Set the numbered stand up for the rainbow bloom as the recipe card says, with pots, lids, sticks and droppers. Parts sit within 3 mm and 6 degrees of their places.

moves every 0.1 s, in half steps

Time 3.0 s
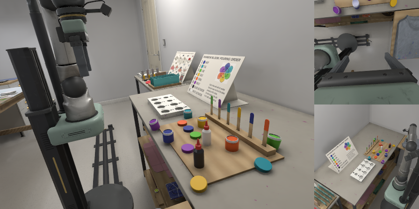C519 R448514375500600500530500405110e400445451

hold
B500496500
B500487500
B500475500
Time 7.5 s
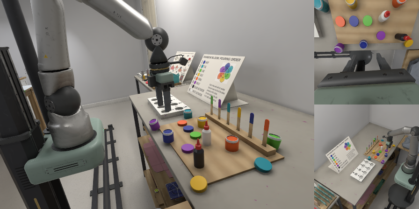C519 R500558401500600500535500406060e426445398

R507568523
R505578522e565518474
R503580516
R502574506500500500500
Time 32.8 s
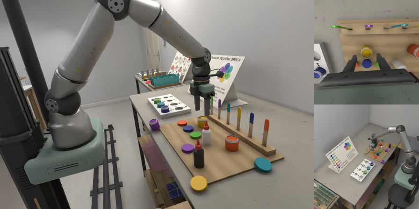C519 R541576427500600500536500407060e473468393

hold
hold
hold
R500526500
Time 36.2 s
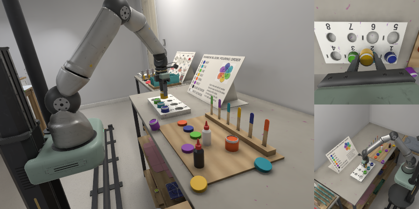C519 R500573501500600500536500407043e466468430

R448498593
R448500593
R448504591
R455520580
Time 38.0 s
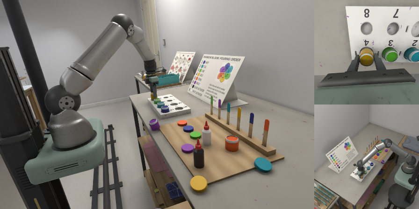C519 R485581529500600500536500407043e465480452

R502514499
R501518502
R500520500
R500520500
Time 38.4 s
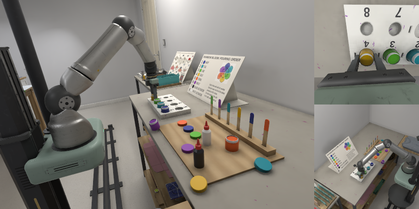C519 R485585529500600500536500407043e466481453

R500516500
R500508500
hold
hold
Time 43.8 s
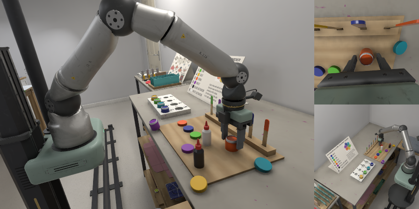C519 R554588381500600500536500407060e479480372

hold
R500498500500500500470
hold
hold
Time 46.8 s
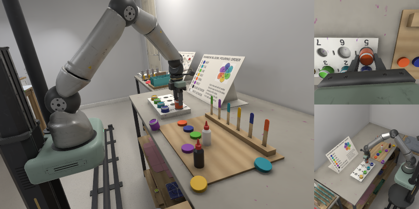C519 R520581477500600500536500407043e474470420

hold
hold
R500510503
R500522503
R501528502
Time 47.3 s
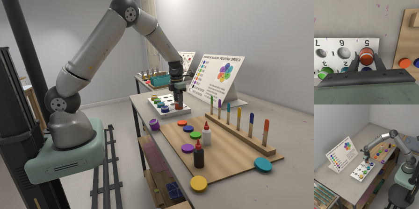C519 R520584477500600500536500407043e475471420

R500524500
R500514500
hold
hold
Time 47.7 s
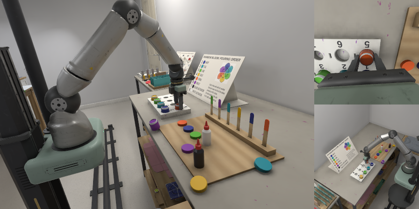C519 R520587477500600500536500407043e476473421

R500502500500500500513
hold
hold
hold
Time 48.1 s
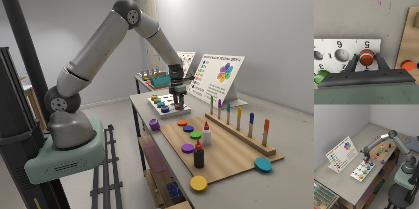C519 R520587477500600500536500407056e476473421

R499484498
R496456495
R483444480500500500504
R461450454499500498500
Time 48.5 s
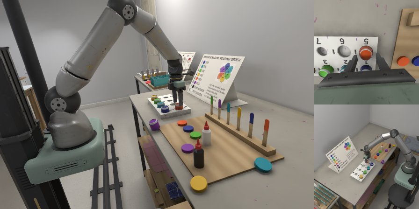C519 R518580476500600500536500407060e472468419

R445466434
R437482425
R436496421498500501500
R434500422497500500500
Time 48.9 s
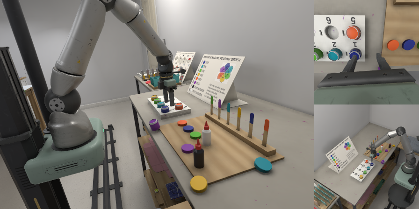C519 R505575460501600499536499407060e458457410

R434500422
R434500422
R438500424
R443502433497500500500
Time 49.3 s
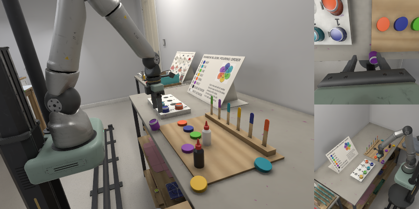C519 R490575443501600499536498407060e443449405

R456508448
R473512465
R489510481
R495506494
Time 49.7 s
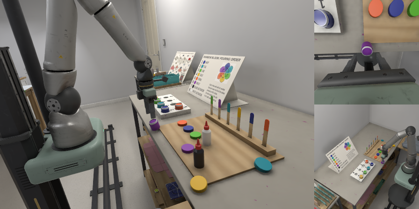C519 R484577435502600498536497407060e437447404

R499502498
hold
hold
hold
R506524500502500499500
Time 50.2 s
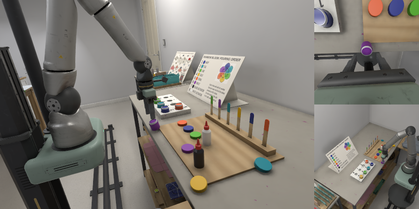C519 R483577435502600498536497407060e437447404

R508548501e554520496
R510550502502500499500
R508536501
R506522500502500499500
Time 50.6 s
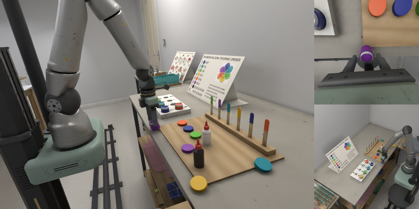C519 R485587435502600499536498407060e447452404

R503514500
R500506500
hold
hold
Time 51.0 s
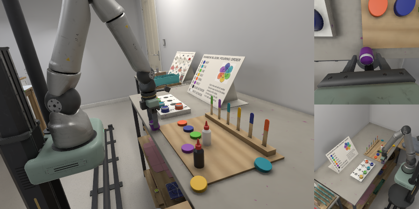C519 R486588435503600499536498407060e449452404

R500500500500500500470
hold
hold
hold
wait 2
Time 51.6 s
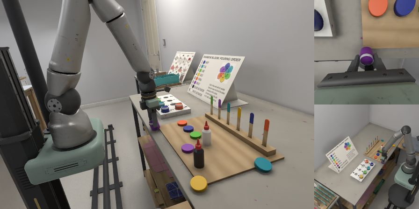C519 R486588435503600499536498407043e449452404

R501472504
R506446513
R516436534498500504500
R528440558498500507500
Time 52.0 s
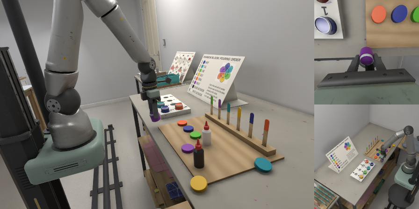C519 R488577440501600498536498407043e443450403

R533456577498500510500
R537472584498500510500
R541482589498500510500
R541486589498500507500
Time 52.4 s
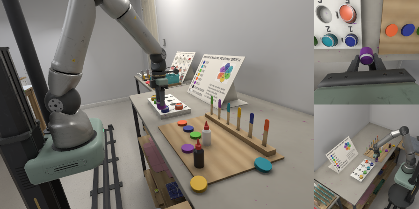C519 R497571458494600496536499407043e452454408

R541488589498500507500
R541488589498500510500
R541490589498500510500e563550541
R539494590498500507500e560554546
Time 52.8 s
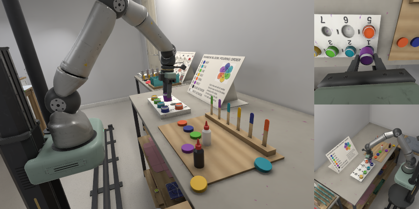C519 R506569478487599494536499407043e466464417

R539506587498500507500
R536520583498500507500
R530538566498500507500
R520550546
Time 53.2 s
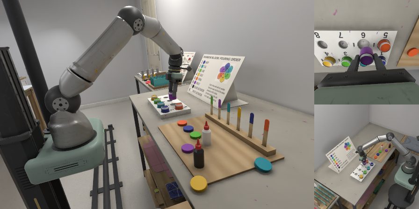C519 R513574494481598492536500407043e477478429

R512546524501500502500
R504534507
R501518502
hold
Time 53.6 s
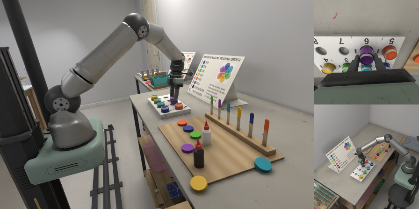C519 R514581496481598493536500407043e481483433

hold
hold
hold
R499512498
R499524498
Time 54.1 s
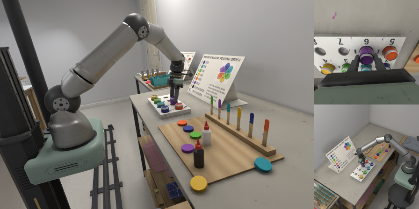C519 R514583496481598493536500407043e481484433

R500528500
R500524500
R500514500
hold
hold
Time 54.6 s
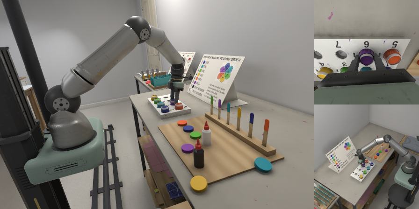C519 R514586496481598493536500407043e482486434

R500500500
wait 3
R500500500500500500513
hold
hold
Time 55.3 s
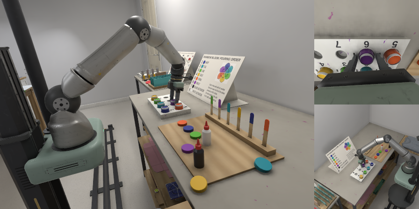C519 R514586496481598493536500407056e482486434

hold
R500488500
R500460497
R500436482500500500492
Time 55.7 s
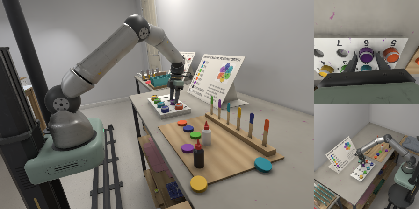C519 R514583496481598493536500407056e481484433

R501430452500500497500
R505440422
R508460404502500496500
R510480394502500496500
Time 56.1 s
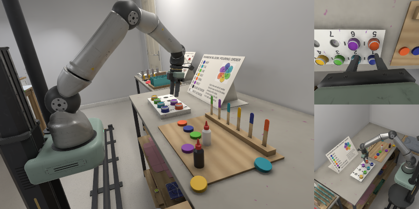C519 R515570481483598494536500407048e474472421

R508490389502500496500e473460431
R508492389502500496500e472464432
R509494390502500496500
R508494391500500497500
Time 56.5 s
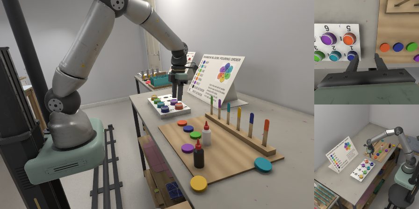C519 R517568456487599496536501407048e467463407

R507494390500500497500
R508494391502500496500
R509494390502500496500
R509494390500500494500
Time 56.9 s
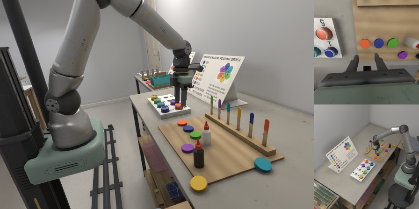C519 R518567432490599497536501407048e459458397

R508492389500500494500
R507492390502500496500e472488458
R509494390502500496500e477492457
R509496390502500496500e478494464
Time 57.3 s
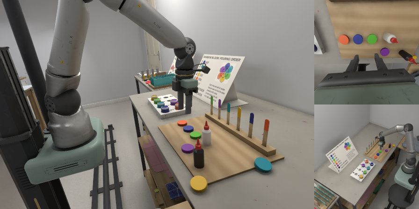C519 R520565407494600498536501407048e452455388

R508494391500500494500e480496467
R508494391e482498466
R508494389502500496500
R509496393502500496500
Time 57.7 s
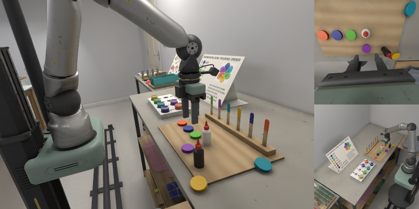C519 R521564383497600499536501407048e448454380

R507498400502500496500
R506502417500500497500
R504508442
R504510468499500498500
